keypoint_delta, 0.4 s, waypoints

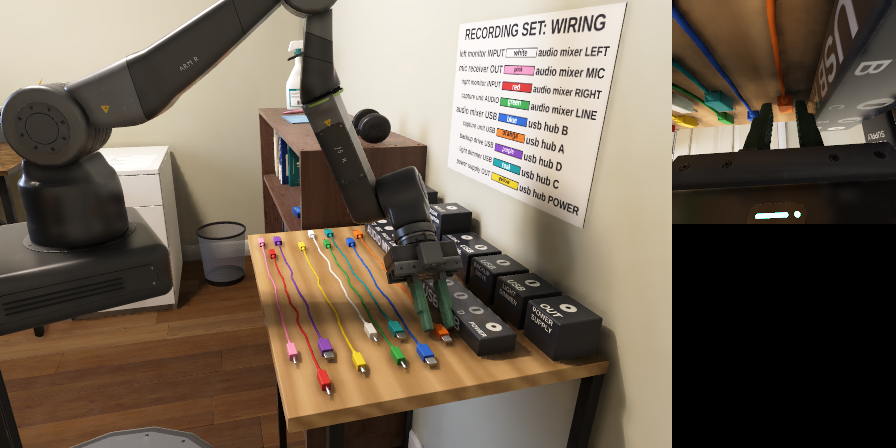R 155 373 609, 17 71 -68, 97 0 25, 24. Base. Camera 1153, 0 34 94, 100 0 0

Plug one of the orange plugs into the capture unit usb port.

R500500500524500506477499494 B500500500
